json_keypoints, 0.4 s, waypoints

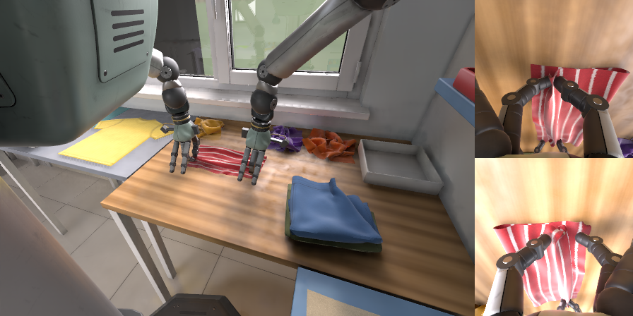R 446 -249 22, 1 10 -99, -96 28 2, 33, tips 0 -13 145, 23 103 129, 0 38 147, -23 102 129. L 495 -17 23, -3 -10 -99, 95 -30 0, 0, tips 0 8 144, 23 -102 129, 0 -9 146, -23 -103 129. Base. Camera -160 -244 482, 81 8 -58, 6 -100 -5
{"right": {"points": [445.3, -261.6, 141.3, 471.4, -256.7, 21.3, 420.8, -241.9, 22.5], "thumb": [0.0, -12.9, 145.3], "index": [23.0, 103.1, 128.5], "middle": [0.0, 37.5, 146.5], "ring": [-23.0, 102.3, 129.5]}, "left": {"points": [498.5, -4.7, 142.5, 504.6, -19.8, 23.2, 485.5, -13.8, 23.1], "thumb": [0.0, 8.4, 144.1], "index": [23.0, -102.3, 129.4], "middle": [0.0, -8.9, 145.6], "ring": [-23.0, -102.6, 129.1]}, "base": [0.0, 0.0, 0.000]}

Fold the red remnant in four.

{"right": {"points": [445.4, -261.5, 141.2, 471.6, -256.7, 21.3, 420.7, -241.8, 22.5], "thumb": [0.0, -13.2, 145.3], "index": [23.0, 103.1, 128.6], "middle": [0.0, 38.0, 146.5], "ring": [-23.0, 102.5, 129.6]}, "left": {"points": [498.4, -4.6, 142.5, 514.2, -22.8, 23.2, 475.7, -10.8, 23.1], "thumb": [0.0, 13.4, 145.1], "index": [23.0, -101.8, 129.1], "middle": [0.0, -27.0, 145.9], "ring": [-23.0, -102.9, 128.8]}}
